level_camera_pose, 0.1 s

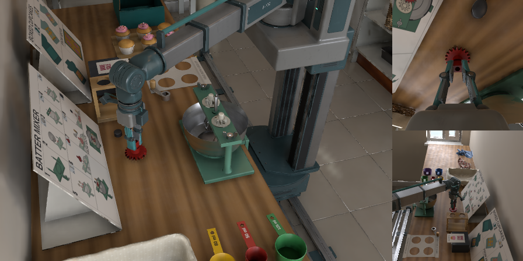R -174 840 919, 0 100 0, 49 0 87, 16. Base. Camera 885, 0 65 76, 100 -1 0
R457710480500600500549500587016 B500500500

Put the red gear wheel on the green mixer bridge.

R457708480500600500549500587008
